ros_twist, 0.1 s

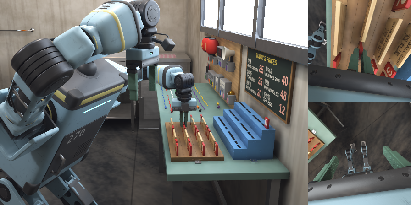R 415 -120 333, 0 0 -100, 0 -100 0, 110. L 345 447 39, 0 1 -100, 90 43 0, 7. Base. Camera 795 -901 541, -39 88 -27, 91 41 -1

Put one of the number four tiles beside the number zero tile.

right_twist: {linear: {x: 0.000, y: 0.000, z: 0.000}, angular: {x: 0.00, y: 0.00, z: 0.00}}
right_gripper: {position: 0.110}
left_twist: {linear: {x: -0.002, y: -0.001, z: 0.044}, angular: {x: 0.00, y: 0.00, z: 0.00}}
left_gripper: {position: 0.000}
cmd_vel: {linear: {x: 0.000, y: 0.000}, angular: {z: 0.00}}
